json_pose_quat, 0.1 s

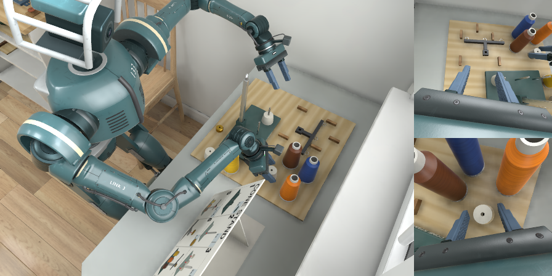R 561 108 800, 51 18 -84, 33 -95 0, 58. L 488 394 925, 62 -26 -74, -39 -92 1, 52. Base. Camera 600 -490 1770, -24 53 -81, 91 41 -1
{"right": {"position": [0.561, 0.108, 0.800], "rotation": [0.048, -0.947, -0.158, -0.276], "gripper": 0.058}, "left": {"position": [0.488, 0.394, 0.925], "rotation": [0.074, 0.915, -0.185, 0.351], "gripper": 0.052}, "base": [0.000, 0.000, 0.000]}

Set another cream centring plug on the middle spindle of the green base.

{"right": {"gripper": 0.055}}
